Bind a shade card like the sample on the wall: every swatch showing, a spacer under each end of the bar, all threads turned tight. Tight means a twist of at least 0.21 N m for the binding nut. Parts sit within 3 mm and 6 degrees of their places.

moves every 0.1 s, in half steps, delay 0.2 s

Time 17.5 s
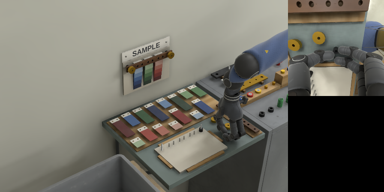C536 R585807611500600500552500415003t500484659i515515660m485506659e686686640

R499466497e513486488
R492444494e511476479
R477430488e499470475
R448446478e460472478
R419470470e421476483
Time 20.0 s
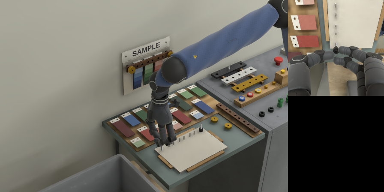C536 R518794587500600500553500415002t500485659i515515661m485504659e622676617

R501508498i500494497
R501508498
R501512498
R499518497
R499524497
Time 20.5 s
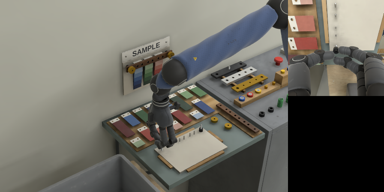C536 R518798587500600500553500415002t500485659i515515661m485504659e621678619

R499526497
R501522498
R502514496t500502499i500496497
R502506496t500501500i500498499
Rt500499500i500501500m500501500
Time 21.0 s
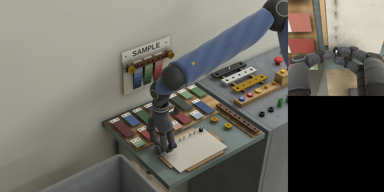C536 R518804587500600500553500415002t500485659i515515661m485504659e619681621

R499498497t500498500i500503500m500503500
Rt500496500i500504500m500504500
Rt500495500i500505500m500510501
Rt500497500i500502500m500511501
hold
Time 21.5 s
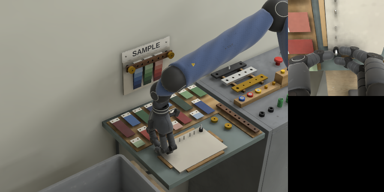C536 R518805587500600500553500415006t500483659i515517661m485506659e619682621

Rt500501500
hold
hold
Rm500501500
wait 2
R501486498t500492499i500507499m500508500e503492495
R498472499t500488499i500511499m500512500e505486489
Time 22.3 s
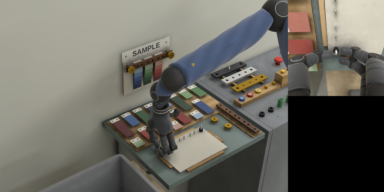C536 R518805587500600500553500415015t500481659i515519661m485518660e619682621

R491456504500506500500i500510500e506486487
R481450515500516500500
R461462534500534500500
R442482549500550500500
R433498558501562498500
